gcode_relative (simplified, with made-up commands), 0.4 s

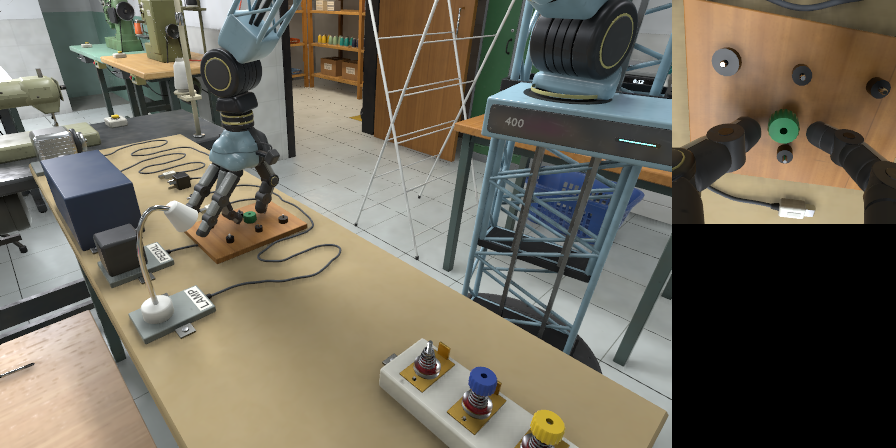R 533 -457 42, 0 0 -100, 100 -7 0, 38, tips 0 -32 176, 30 124 157, 0 29 178, -30 125 157. Camera 1019 171 438, -68 -55 -49, -63 78 0

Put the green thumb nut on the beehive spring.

G91 G1 X0.0 Y-0.1 Z-4.4 A0.0 B0.0 C0.0 S36.7
M100 (thumb) 0.0 1.1 0.0
